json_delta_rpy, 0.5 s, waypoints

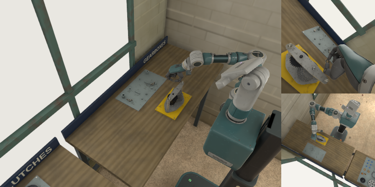R 457 -294 139, 1 0 -100, 97 24 1, 6, tips 18 32 107, 19 60 108, 7 45 65, -10 42 57, -21 41 52. Base. Camera 64 644 1091, 39 -56 -73, -82 -57 0

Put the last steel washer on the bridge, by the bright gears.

{"arm": {"position": {"x": -42.8, "y": -40.9, "z": 8.0}, "rotation": {"roll": 0.3, "pitch": 0.4, "yaw": 5.5}, "grip": 0.00, "thumb": {"thumb_x": 0.3, "thumb_y": 2.6, "thumb_z": -2.1}, "index": {"index_x": 0.4, "index_y": -2.9, "index_z": -1.9}, "middle": {"middle_x": 0.0, "middle_y": 0.1, "middle_z": 0.0}, "ring": {"ring_x": -0.1, "ring_y": -0.2, "ring_z": 0.1}, "little": {"little_x": 0.6, "little_y": -0.4, "little_z": 0.2}}}
